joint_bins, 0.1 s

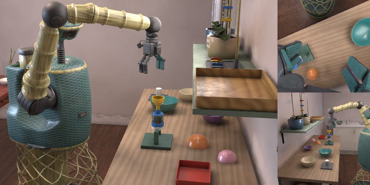R joints 153 8 61 96 -28 -78 73, 553 157 306, 0 0 -100, 17 99 0, 108. Torso joints 443. Camera 1638 -1405 758, -57 77 -29, 80 60 0

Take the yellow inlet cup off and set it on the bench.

130 129 119 129 131 131 141 237 129
